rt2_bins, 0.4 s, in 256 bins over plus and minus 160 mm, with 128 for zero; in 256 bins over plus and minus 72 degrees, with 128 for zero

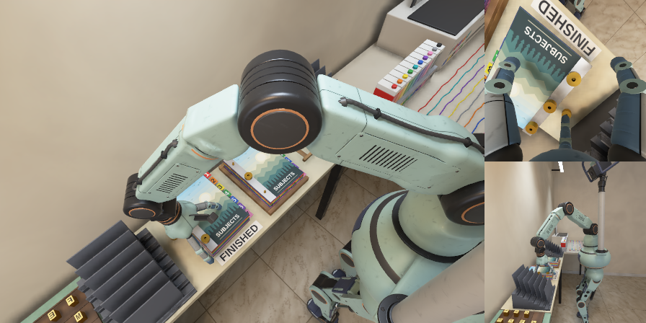R 378 356 63, -13 -24 -96, -18 96 -21, 142, tips 0 -82 146, 71 41 146, -71 41 147. Base. Camera 59 434 803, 45 -35 -82, -68 -73 -6

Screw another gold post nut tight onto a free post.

0 128 128 117 128 128 128 0 128 128 128 128 128 128 128 128 128 128 128 128
